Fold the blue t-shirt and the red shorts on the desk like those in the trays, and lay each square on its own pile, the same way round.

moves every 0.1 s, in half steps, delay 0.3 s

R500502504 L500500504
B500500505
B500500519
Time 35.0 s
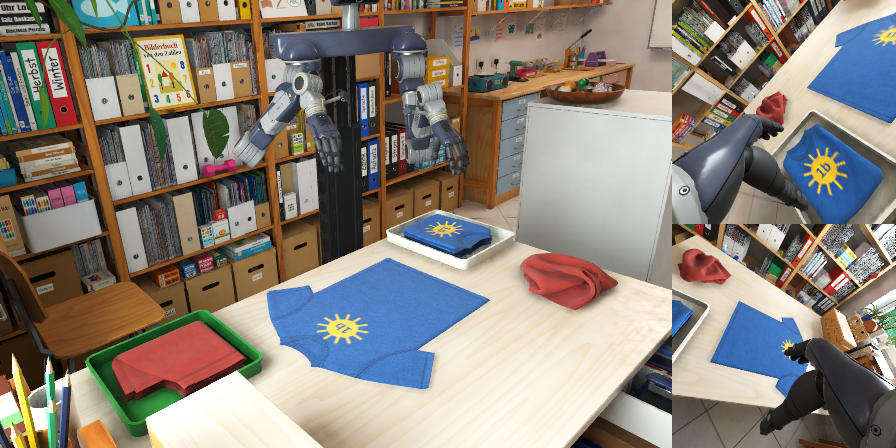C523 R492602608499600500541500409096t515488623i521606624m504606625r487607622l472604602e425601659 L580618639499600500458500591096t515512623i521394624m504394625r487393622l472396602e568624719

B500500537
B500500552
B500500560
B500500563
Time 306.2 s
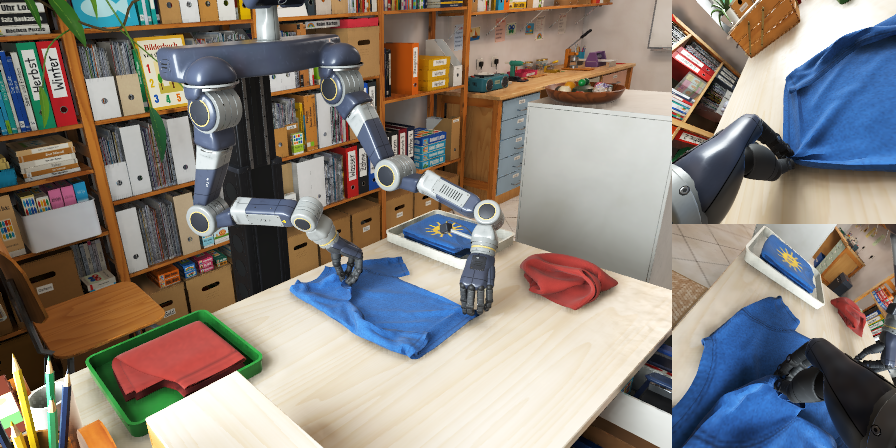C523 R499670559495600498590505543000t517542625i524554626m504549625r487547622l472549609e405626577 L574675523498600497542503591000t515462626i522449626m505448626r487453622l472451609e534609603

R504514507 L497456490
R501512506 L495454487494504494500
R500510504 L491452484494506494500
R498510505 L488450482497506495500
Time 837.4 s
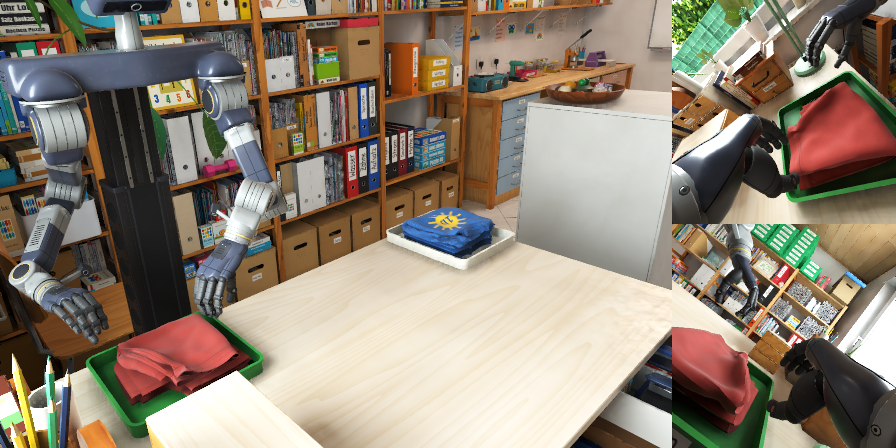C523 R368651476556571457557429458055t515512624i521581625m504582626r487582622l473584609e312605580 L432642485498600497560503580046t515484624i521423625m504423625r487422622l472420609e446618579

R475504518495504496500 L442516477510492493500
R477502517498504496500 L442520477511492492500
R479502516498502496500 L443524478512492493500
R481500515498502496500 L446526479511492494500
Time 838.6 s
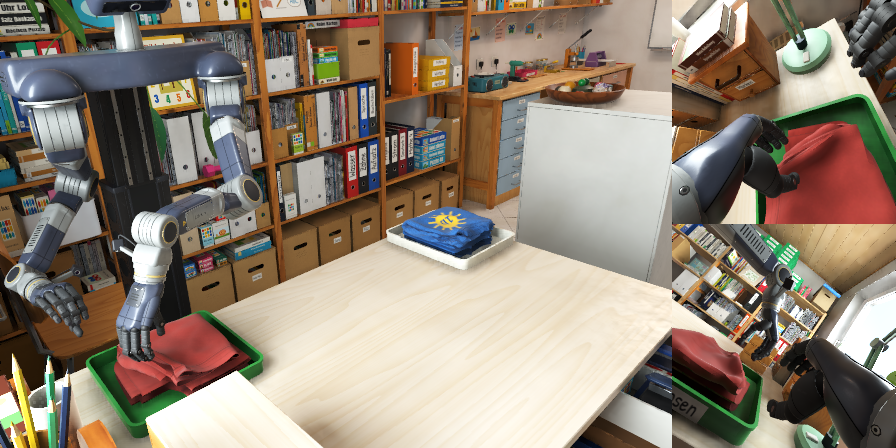C523 R355651485560561448547421460055t515512624i521581625m504582626r487582622l473584609e317602586 L398654469512597523545474586046t515484624i521423625m504423625r487422622l472420609e432604553

hold
hold
hold
L502502508
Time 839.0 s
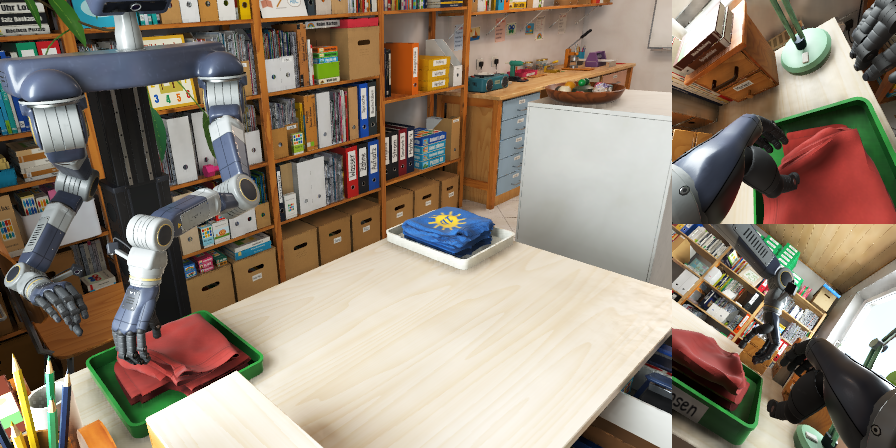C523 R355651485560561448547421460055t515512624i521581625m504582626r487582622l473584609e317601586 L396654468512597523545474586046t515484624i521423625m504423625r487422622l472420609e431604552

R500502504 L505502509
hold
hold
L498500505
hold
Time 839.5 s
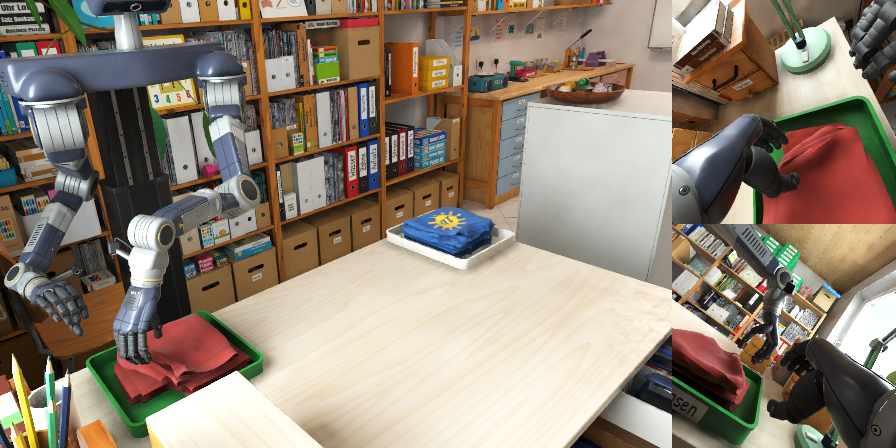C523 R355651485560561448547421460055t515512624i521581625m504582626r487582622l473584609e317601586 L397655469512597523545474586046t515484624i521423625m504423625r487422622l472420609e431604553

L498504505
L500510504
L500518504502500499500
L498524505
L498526505502500499500
L499528507
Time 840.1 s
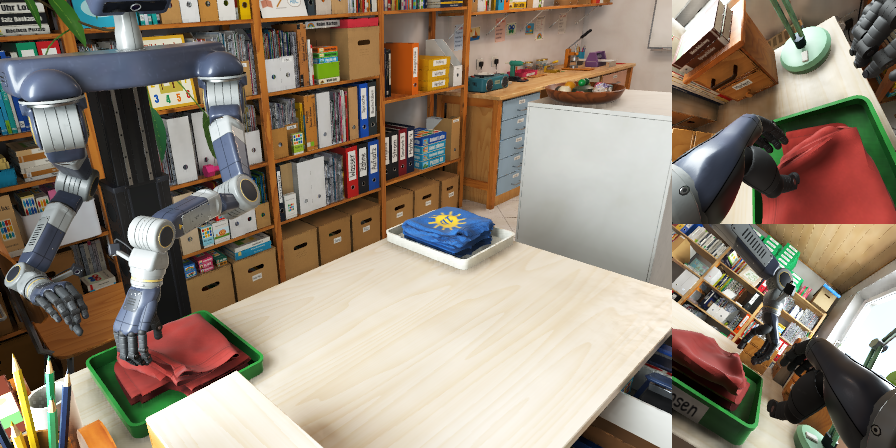C523 R355651486560561448547421460055t515512624i521581625m504582626r487582622l473584609e317601586 L397655469512597523545474586046t515484624i521423625m504423625r487422622l472420609e431604553

L498526505501500497500
L498528505
L500526504502500499500
L499522507
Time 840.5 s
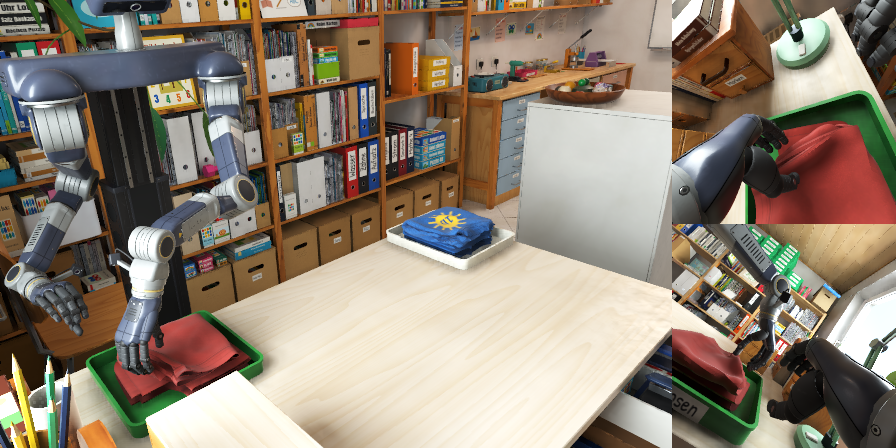C523 R355651486560561448547421460055t515512624i521581625m504582626r487582622l473584609e317601586 L397661469512596525545472585046t515484624i521423625m504423625r487422622l472420609e429604553

L499514507502500499500
hold
hold
hold
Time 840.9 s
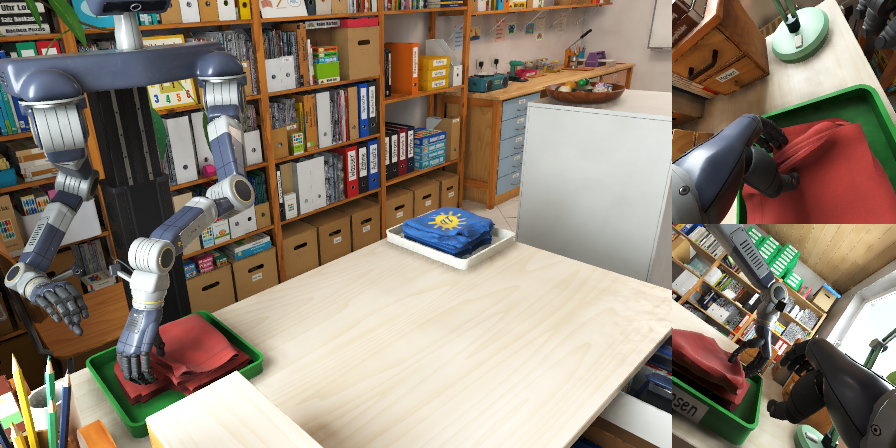C523 R355651486560561448547421460055t515512624i521581625m504582626r487582622l473584609e317601586 L396666469513596526544471585046t515484624i521423625m504423625r487422622l472420609e428604552

Lt500495500i501504500m500505500r500505500l500505500
hold
Lt500495500i500504500m500505500r500506500l500505500
Lt500496500i500504500m500505500r500506500l500505500
Lt500496500m500505500r500506500l500505500
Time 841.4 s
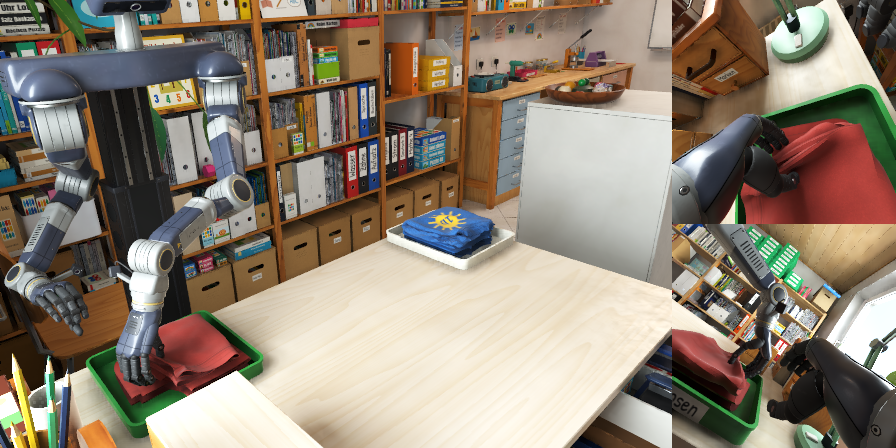C523 R355651486560561448547421460055t515512624i521581625m504582626r487582622l473584609e317601586 L396667468513596526544471585041t515482624i521426625m504426625r487425622l472423609e427603551

Lt500496500i500503501m500505500r500506500l500505500
L502502508t500495500i500503501m500505500r500506500l500505500
Lt500495500i500504500m500505500r500506500l500505500
Lt500494500i500506500m500505500r500506500l500505500
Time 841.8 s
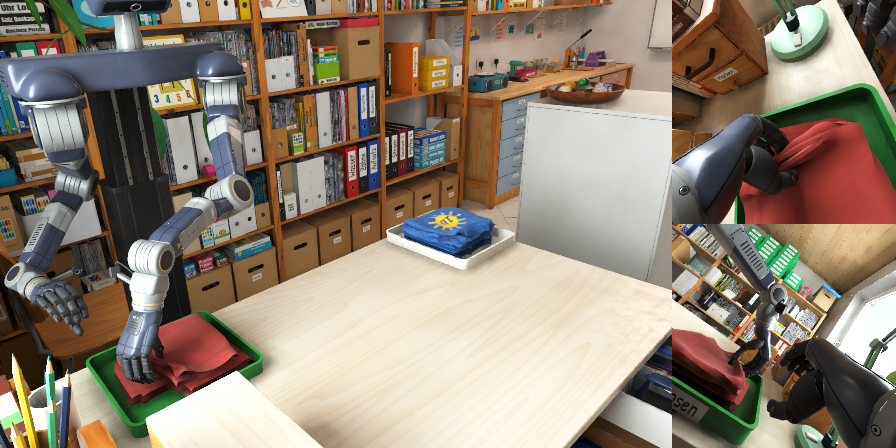C523 R355651486560561448547421460055t515512624i521581625m504582626r487582622l473584609e317601586 L396667469514596526544470585033t515479624i521431625m504432625r487432622l472429609e427604552

Lt500493500i500506500m500505500r500506500l500505500
Lt500492500i500505500m500505500r500506499l500505500
Lt500497499i500506500m500505500r500506499l500505500
Li500506500m500505500r500506500l500505500
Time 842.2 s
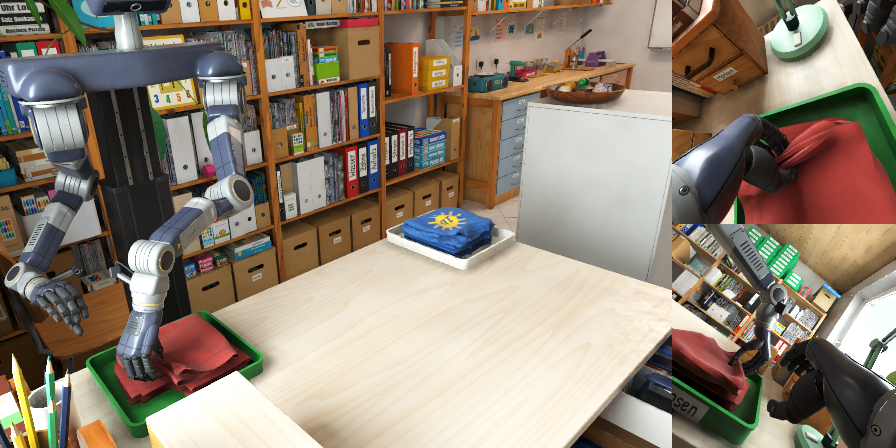C523 R355651486560561448547421460055t515512624i521581625m504582626r487582622l473584609e317601586 L396668469514595527544470585025t515477625i521436626m504438625r487439622l472436609e427604552

Li500507500m500505500r500505500l500505500
Li500508499m500506499r500505500l501505500
Li500508499m500506500r500506500l501505500
Li500508499m500506500l500505500
